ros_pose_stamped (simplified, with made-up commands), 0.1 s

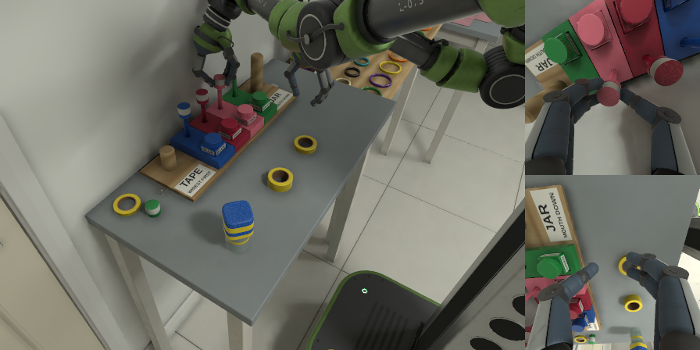R 468 -117 113, 0 0 -100, -100 -1 0, 38, tips 0 -28 145, 12 27 146, -12 27 146. L 676 -29 124, -2 -6 -100, 50 87 -6, 18, tips 0 16 142, 12 -20 146, -12 -19 146. Base. Camera 135 650 689, 35 -59 -72, -84 -53 3
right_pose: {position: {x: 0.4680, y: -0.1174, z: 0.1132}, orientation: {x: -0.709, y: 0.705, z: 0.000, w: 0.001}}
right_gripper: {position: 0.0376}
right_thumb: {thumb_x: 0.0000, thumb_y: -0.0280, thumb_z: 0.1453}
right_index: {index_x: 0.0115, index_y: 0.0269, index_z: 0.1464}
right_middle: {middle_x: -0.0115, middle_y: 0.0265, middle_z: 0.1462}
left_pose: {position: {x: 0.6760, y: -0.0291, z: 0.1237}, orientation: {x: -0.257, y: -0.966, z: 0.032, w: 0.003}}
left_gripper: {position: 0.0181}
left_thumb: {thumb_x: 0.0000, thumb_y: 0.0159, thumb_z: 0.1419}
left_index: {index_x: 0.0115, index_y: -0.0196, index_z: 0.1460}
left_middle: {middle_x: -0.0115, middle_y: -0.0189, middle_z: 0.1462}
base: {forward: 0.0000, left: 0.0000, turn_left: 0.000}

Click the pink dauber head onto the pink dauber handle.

right_pose: {position: {x: 0.4682, y: -0.1173, z: 0.1130}, orientation: {x: -0.709, y: 0.705, z: 0.000, w: 0.000}}
right_gripper: {position: 0.0372}
right_thumb: {thumb_x: 0.0000, thumb_y: -0.0278, thumb_z: 0.1446}
right_index: {index_x: 0.0115, index_y: 0.0270, index_z: 0.1464}
right_middle: {middle_x: -0.0115, middle_y: 0.0271, middle_z: 0.1462}
left_pose: {position: {x: 0.6738, y: -0.0285, z: 0.1060}, orientation: {x: -0.256, y: -0.966, z: 0.031, w: 0.006}}
left_gripper: {position: 0.0029}
left_thumb: {thumb_x: 0.0000, thumb_y: -0.0089, thumb_z: 0.1296}
left_index: {index_x: 0.0115, index_y: 0.0060, index_z: 0.1354}
left_middle: {middle_x: -0.0115, middle_y: 0.0067, middle_z: 0.1353}
base: {forward: 0.0000, left: 0.0001, turn_left: 0.000}
